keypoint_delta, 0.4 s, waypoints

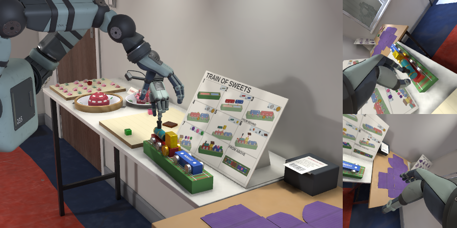R -24 357 1163, 0 100 0, 99 0 -13, 81, tips 13 -10 103, 18 89 104, 3 90 105, -11 90 102. L -46 541 1549, -1 100 1, -42 -2 91, 16, tips 13 -19 105, 12 -59 106, 6 -37 62, -8 -34 55. Base. Camera 685, 0 33 95, 100 -1 0

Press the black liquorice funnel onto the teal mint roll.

R500500500 L509504480494500505503499493t500505500i501496499m499500500r500500500 B500500500
